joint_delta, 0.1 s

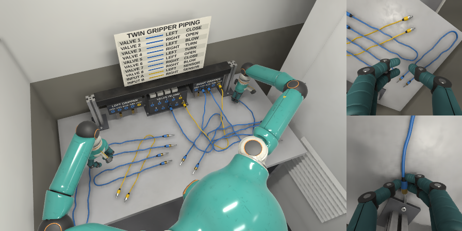R joints 108 115 -113 85 111 -65 -109, 359 -642 16, -1 0 -100, -8 100 0, 8, tips 0 -14 145, 12 9 146, -12 13 146. L joints 117 66 -68 99 105 -101 -29, 503 175 201, 0 0 -100, -1 100 0, 15, tips 0 17 146, 12 -16 146, -12 -15 147. Torso joints 406. Base. Camera 18 294 1128, 39 -43 -82, -72 -69 2

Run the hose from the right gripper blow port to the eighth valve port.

R498497496499504504497492t500512495i500491496m500490496 L501499500499500499500500t500500500i500499500m500500500 B500500500
